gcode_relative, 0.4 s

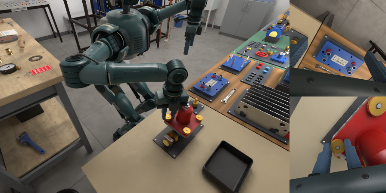R 429 -384 898, 0 0 -100, 83 56 0, 26. L 395 10 1022, 0 0 -100, 0 100 0, 110. Base. Camera 507 -778 1354, -31 67 -67, 90 43 1

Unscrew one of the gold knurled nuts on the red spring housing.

T1 G91 G1 X-0.2 Y-0.1 Z0.3 A-0.5 B-0.2 C51.5 S0.0
